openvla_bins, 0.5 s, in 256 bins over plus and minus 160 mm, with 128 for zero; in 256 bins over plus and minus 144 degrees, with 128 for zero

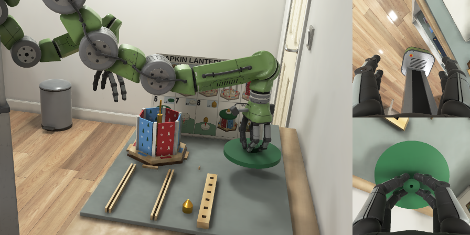R 235 88 1300, -6 93 37, -34 -37 86, 8, tips 19 -11 146, 18 13 146, -18 15 145, -18 -14 146. L -258 -98 1628, -7 93 37, 66 32 -68, 126, tips 18 74 147, 18 -74 147, -18 -74 147, -18 74 147. Base. Camera 657, 7 -93 -37

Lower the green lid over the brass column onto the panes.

95 26 106 128 128 128 0 129 130 128 128 126 127 128 126 127 128 130 127 128 128 128 128 128 128 255 128 128 128 128 128 128 128 128 128 128 128 128 128 128 128
